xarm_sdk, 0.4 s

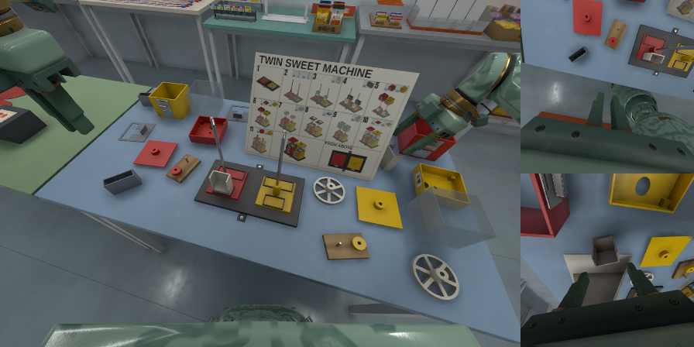R 576 -412 107, 0 40 -92, -100 0 0, 68. L 416 289 301, -1 0 -100, -27 -96 0, 14. Base. Head 0 54. Camera 177 0 496, 59 0 -81, 0 -100 0
right.set_servo_cartesian([575.9, -412.3, 106.7, 179.8, 23.7, -89.9])
right.set_gripper_position(526)
left.set_servo_cartesian([415.5, 289.3, 300.7, 180.0, 0.4, -15.4])
left.set_gripper_position(107)
base.move(0.0, 0.0, 0.0)
head.move(0.1, 53.9)

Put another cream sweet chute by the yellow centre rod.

right.set_servo_cartesian([574.8, -410.2, 71.6, 179.7, 23.3, -89.9])
left.set_servo_cartesian([415.4, 289.2, 300.7, 180.0, 0.4, -15.4])
